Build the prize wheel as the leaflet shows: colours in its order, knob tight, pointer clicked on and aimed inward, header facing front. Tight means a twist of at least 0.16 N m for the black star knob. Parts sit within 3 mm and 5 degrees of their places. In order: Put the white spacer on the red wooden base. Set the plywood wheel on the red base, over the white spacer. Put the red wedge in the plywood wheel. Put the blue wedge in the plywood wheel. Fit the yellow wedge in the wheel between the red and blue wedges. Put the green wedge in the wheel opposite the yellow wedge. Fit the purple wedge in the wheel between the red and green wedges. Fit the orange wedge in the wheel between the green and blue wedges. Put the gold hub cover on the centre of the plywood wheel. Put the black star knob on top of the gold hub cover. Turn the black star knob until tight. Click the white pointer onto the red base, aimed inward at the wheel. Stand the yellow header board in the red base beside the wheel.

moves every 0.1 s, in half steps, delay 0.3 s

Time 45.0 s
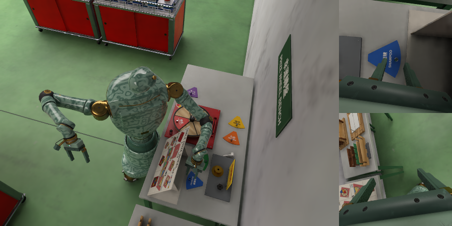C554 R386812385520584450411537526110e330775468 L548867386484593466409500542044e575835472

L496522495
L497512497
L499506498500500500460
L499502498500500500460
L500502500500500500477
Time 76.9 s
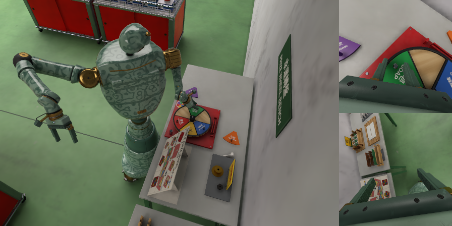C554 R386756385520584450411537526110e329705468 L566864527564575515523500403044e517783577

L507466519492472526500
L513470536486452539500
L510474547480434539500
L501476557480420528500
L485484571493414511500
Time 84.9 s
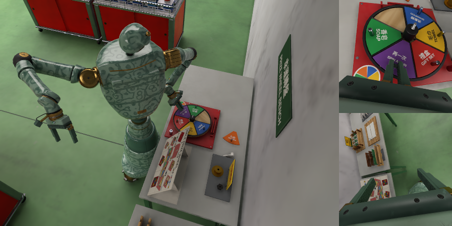C554 R386756385520584450411537526110e329705468 L537865518555576465447500415011e547775574

L498494501
L499490503
L495478504
L493464505
L500452500e518476504
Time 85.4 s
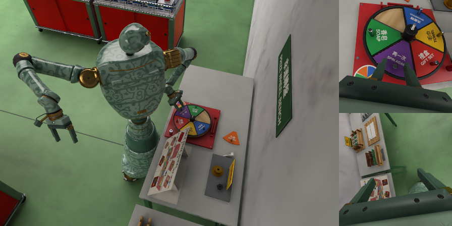C554 R386756385520584450411537526110e329705468 L537864518555576466447500415044e547775574

L507452495e528478495
L507470495e521486495
Le508496497
hold
hold
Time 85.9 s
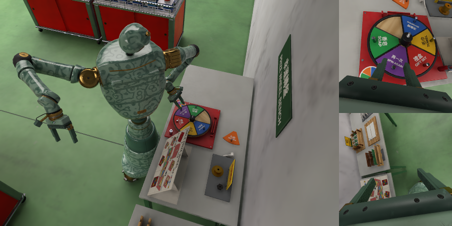C554 R386756385520584450411537526110e329705468 L537853518555576465447500415044e551769575

B502499500
B507494500
B515488499
B523482499
B529477499
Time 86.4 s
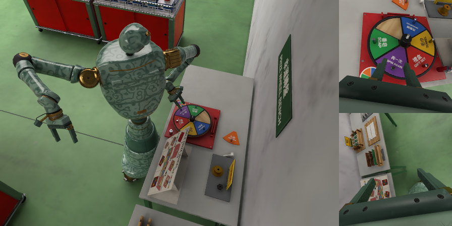C554 R386756385520584450411537525110e329705468 L537853517555576465447500415044e552769574

L501498496 B534473499
B536472498
B536472498
B535473498
B531476499
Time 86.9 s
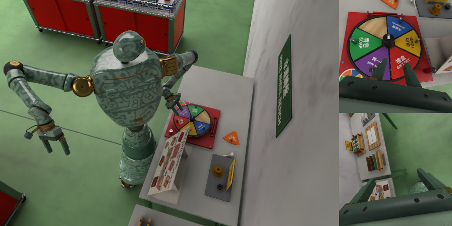C554 R380756367520584450411537526110e324705453 L532853499555576465447500415044e547769559

B525480499
B518485499
B511492499
hold
hold
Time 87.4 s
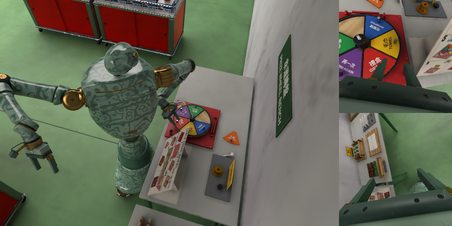C554 R373756347520584450411537526110e317705433 L526853478555576465446500416044e541769537

hold
hold
hold
hold
hold
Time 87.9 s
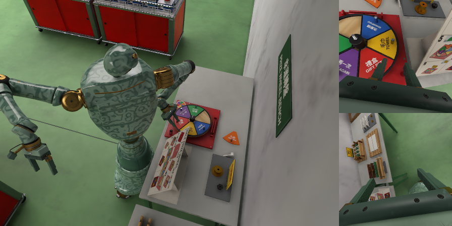C554 R373756346520584450411537526110e317705430 L526853477555576465446500416044e541769534

hold
hold
hold
L522498490506498511500
L549496482514496521500e584470451
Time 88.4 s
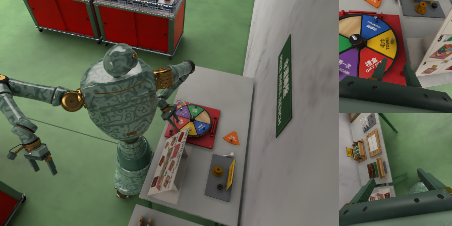C554 R373756346520584450411537526110e317705430 L526853477555576465446500416044e541769534

L576496475515496524500e611450426
L597498474514496522500
L605498473511494517500e604418401
L609496473509494512500e586416397
L615496478506494506500
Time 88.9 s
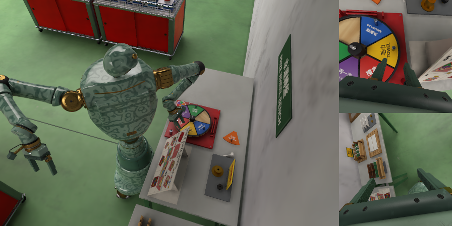C554 R373756346520584450411537526110e317705430 L538852473545585472448500415044e555763525

L616498479503494503500
L617500481499496498500
L619502483498496494500
L618504485497496491500
L619506487494496489500
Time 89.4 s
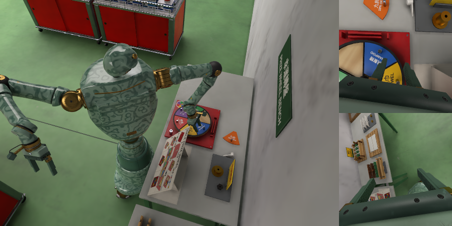C554 R373756346520584450411537526110e317705429 L567852466538590479453500412044e575742502

L617508490493496486500
L619512493491496482500
L609516497491498480500
L597520499491500480500
L577526500494500483500
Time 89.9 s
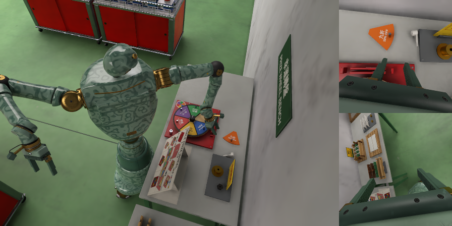C554 R373756346520584450411537526110e317705429 L599854462548585476456500410044e577738498

L555528499496498489500
L527520499498500494500
hold
L498500501499500498500
hold
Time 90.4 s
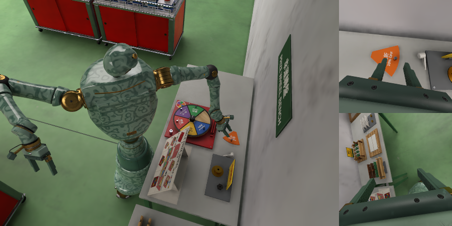C554 R373756346520584450411537526110e317705429 L621860462559576472457500410044e571753506

hold
L509522495
L519542487
L523552481
L523552481
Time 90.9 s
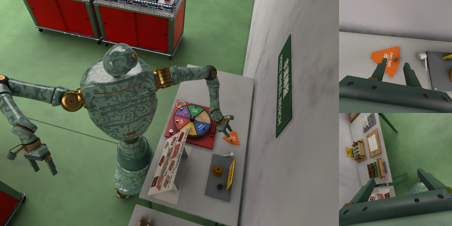C554 R373756346520584450411537526110e317705429 L621860462559575472457500410044e571755507

L522544486
L517532489
L511518494
L506510498500500500460
L502504499500500500460
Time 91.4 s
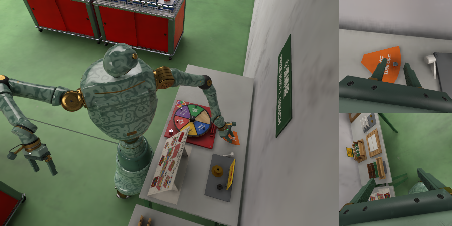C554 R373756346520584450411537526110e317705429 L627873458559575472457500410044e565771503

L500502500500500500460
L500500500500500500489
hold
hold
hold
hold
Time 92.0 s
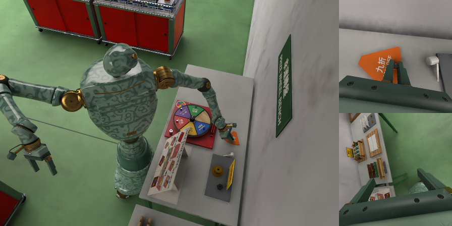C554 R373756346520584450411537526110e317705429 L628875457559575471457500410010e564775500

L499480492500488500500
L495460485500472500500
L488456485500448500500e518476496
L481462490500426500500
L475468496502416499500
L474470503502412499500
L469472509500410500500
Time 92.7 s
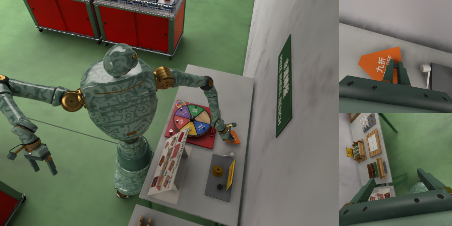C554 R373756346520584450411537527110e317705429 L627869455565575489483499401010e567770500

L466472512500408500500
L461470516502410499500
L457470522502410499500
L450468531502410499500
L442466540502408499500
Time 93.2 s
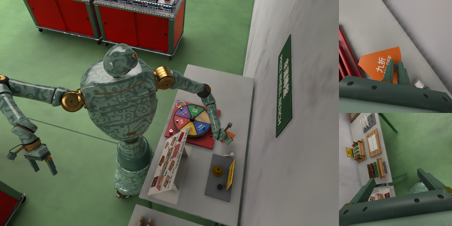C554 R373756346520584450411537527110e317705430 L619861457552576539560500420010e564780492

L433464556502410499500
L426464573502414499500
L428468594502430499500e506466576
L432476607502446499500e516434596
L441490615501462502500e504436599
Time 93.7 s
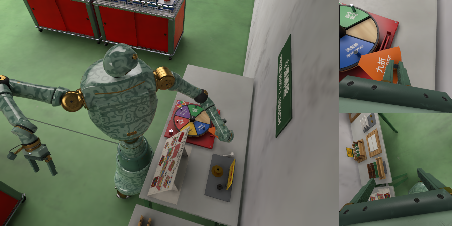C554 R373756346520584450411537527110e317705430 L603852467508576565599500488010e560786487

L451508613501476502500e481462588
L466528601e464494566
L481542583500496500500
L493548556500498500500
L499546532
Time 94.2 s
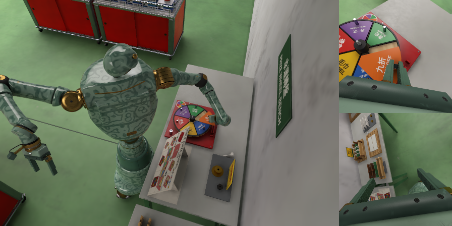C554 R373756346520584450411537526110e317705429 L588850495484576563597500525010e560775510

L500528513
L499510503
hold
hold
L494500500501502502500
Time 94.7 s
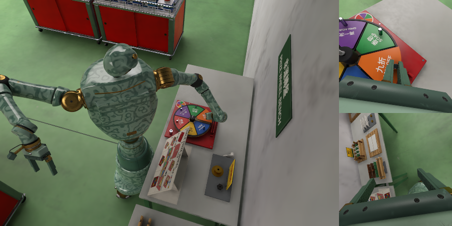C554 R373756346520584450411537526110e317705429 L586860506483576563597500526010e553779514

L488504502
L488508502499502503500
L494508502
L498510501
L497512499
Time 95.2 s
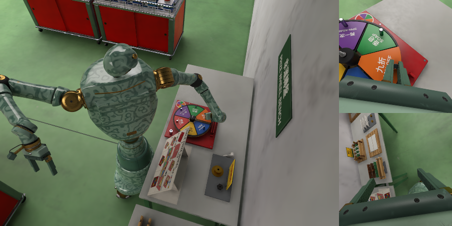C554 R373756346520584450411537526110e317705429 L585861506483575563597501525010e552780515

L499512498
L500510500
L500506500
L500504500
hold
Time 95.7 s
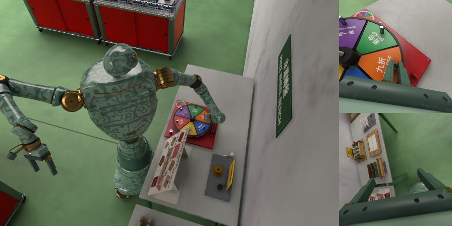C554 R373756346520584450411537526110e317705429 L584864506483576563597502525010e551781514

hold
hold
L500498500500500500533
hold
L502496499
L504490499
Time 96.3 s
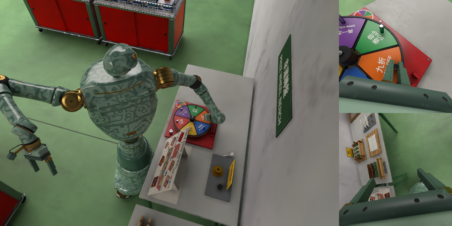C554 R373756346520584450411537526110e317705429 L584865506483576563597502524010e551782513

L509470495500502500500
L517448489500508500500
L537430480498532501500e521460518
L556422467498556501528e521454518
L560432449496576501500e519462510
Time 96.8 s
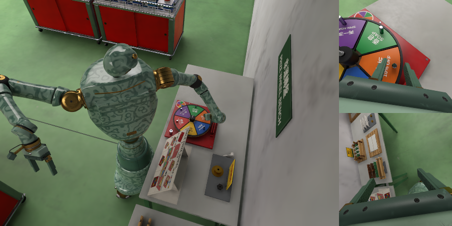C554 R373756346520584450411537526110e317705429 L585862506483576563597502524043e552780514

L555450434496586501500
L544468422496592501500
L535478413498592501500
L526484406498590501500
L517490400498590501500
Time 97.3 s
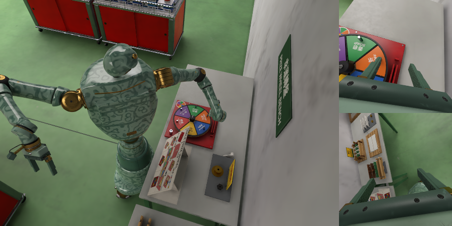C554 R373756346520584450411537526110e317705429 L598845495517578561596502471071e557770518

L511496394496592501500
L504500388496592501500
L495504381498592501500
L489508374498594501500
L480514369498592501500
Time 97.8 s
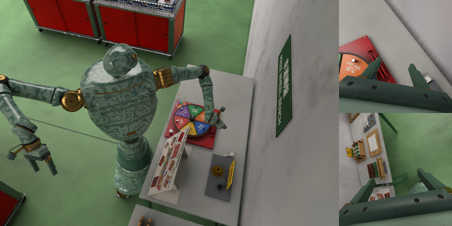C554 R373756346520584450411537526110e317705429 L605841469556578527542502409071e562762516

L473520365496588499500
L464526366496582499500
L458534373496576499500
L457544386495562498500
L458552402495548498500
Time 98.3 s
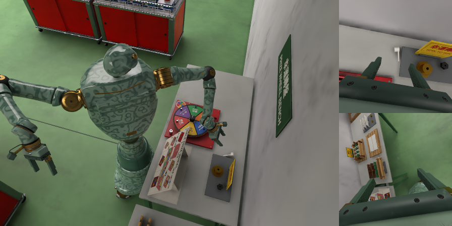C554 R373756346520584450411537527110e317705429 L601843436558578477461501408071e569759507

L467556427496530499500
L479552454496514499500
L488534479
L496512495498502501500
hold
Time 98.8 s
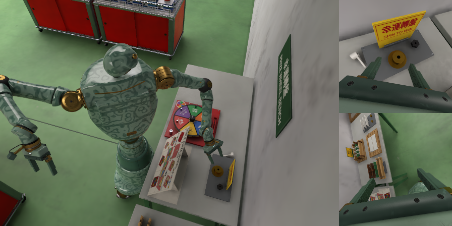C554 R373756346520584450411537527110e317705429 L591855408541576450421501438071e565775497

L501500502
L502504499
L511520490
L521536482
L523546477
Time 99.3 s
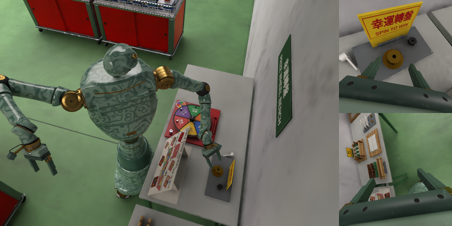C554 R373756346520584450411537527110e317705430 L589860405539576447420500440071e563779495

L523546475
L518540479
L514530484
L507518491
L502510495500498500462
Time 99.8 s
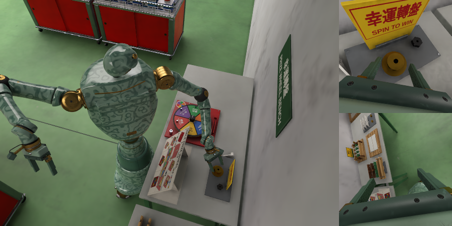C554 R373756346520584450411537526110e317705429 L594869401539576447420500440071e560786487

L502504499
L502502499
hold
hold
L506486517
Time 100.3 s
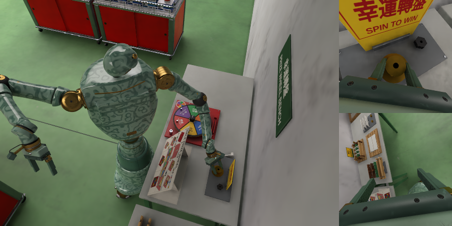C554 R373756346520584450411537526110e317705429 L596874398539576448420500440045e558789482

L509468537500498500500
L511458571500494500500e517464570
L506458600500488500500e511456590
L499462615500482500500e502452595
L493464617500476500500e491454593
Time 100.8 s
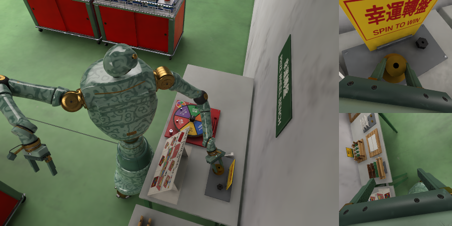C554 R373756346520584450411537526110e317705429 L597871402540576448421500439045e560786486

L486466620500468500500
L480468622500460500500
L474470622499454498500
L468472622499448498500e434494581
L461472622501440497500e412510581
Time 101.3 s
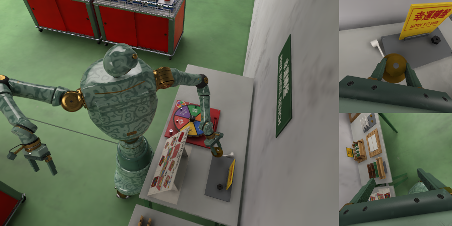C554 R373756346520584450411537526110e317705430 L596861431548576456433500426045e560774510

L457474622501434497500
L446476622502426499500
L438478618502420499500
L430480612502416499500
L423484604502416499500
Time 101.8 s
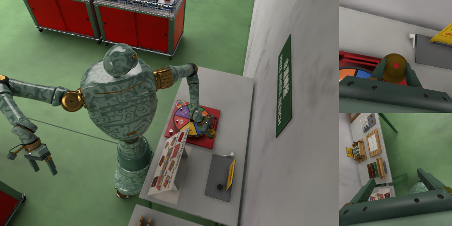C554 R373756346520584450411537526110e317705430 L587853463563576484476500403045e542772531

L419490589502420499500
L423494568502430499500
L432500548502446499500
L445506530502464499500
L469506513500482500500
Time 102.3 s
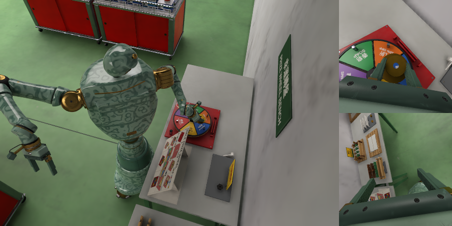C554 R373756346520584450411537527110e317705430 L568849491558576530546500411045e507783536

hold
L498500501501498502500
hold
L500500500500500500500
hold
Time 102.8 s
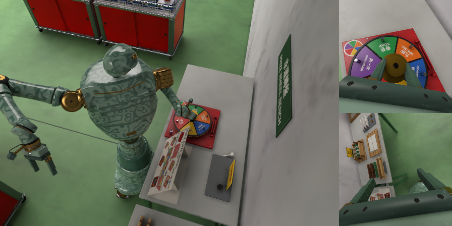C554 R373756346520584450411537527110e317705430 L557849498547575546570500428045e492789531

hold
L501512504
L505524507499500498500
L504530505
L501528502
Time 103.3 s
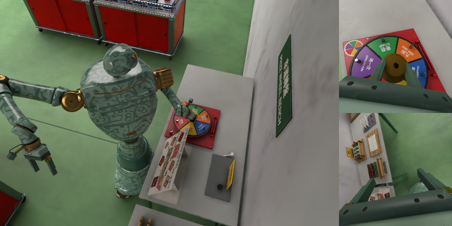C554 R373756346520584450411537526110e317705430 L557849499547576546570500428045e491789531

L500526500
L500522500
L500520500
L500522500
L500522500
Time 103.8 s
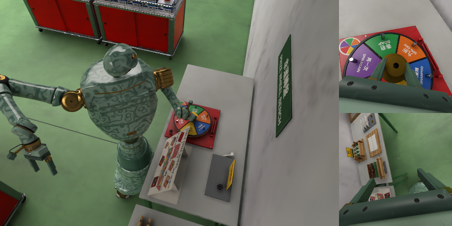C554 R373756346520584450411537526110e317705430 L557856500547575546570500428045e494789531

L500518500
L500514500
L500512500
L500508500
L500506500
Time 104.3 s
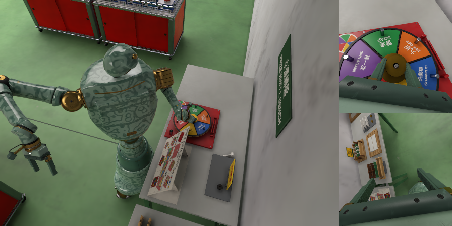C554 R373756346520584450411537526110e317705430 L557862500547575546570500428045e495791529

hold
hold
hold
L500502500500500500526
L500500500
L502496499
